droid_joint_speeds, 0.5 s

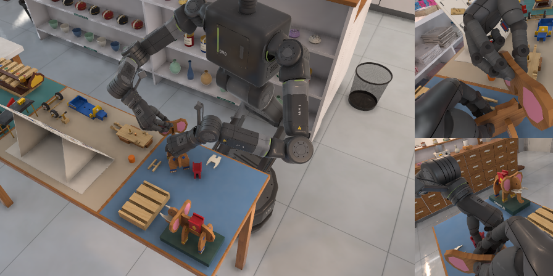R joints 50 34 -48 95 102 -72 7, 396 -29 173, -60 42 -68, 60 80 -3, 4, tips 15 36 125, 24 55 126, 7 56 125, -10 42 56, -22 41 51. L joints 40 35 -50 112 58 -63 28, 416 30 99, -19 -33 -92, -82 57 -3, 4, tips 16 -37 124, 24 -56 125, 7 -56 126, -10 -43 56, -22 -42 51. Torso joints 337. Base. Camera 994 720 1149, -49 -45 -74, -67 74 0

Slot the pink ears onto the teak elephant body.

[-0.03, 0.00, -0.01, -0.01, -0.03, 0.02, -0.04, 1.00, 0.000, 0.000, 0.000, 0.000, 0.000, 0.000, 0.000, 0.000, 0.000, 0.000, 0.000, 0.000, 0.000, 0.000, 0.000, 0.00, 0.00, 0.00, 0.00, 0.00, 0.00, 0.00, 1.00, 0.000, 0.000, 0.000, 0.000, 0.000, 0.000, 0.000, 0.000, 0.000, 0.000, 0.000, 0.000, 0.000, 0.000, 0.000, 0.000, 0.000, 0.000, 0.000]
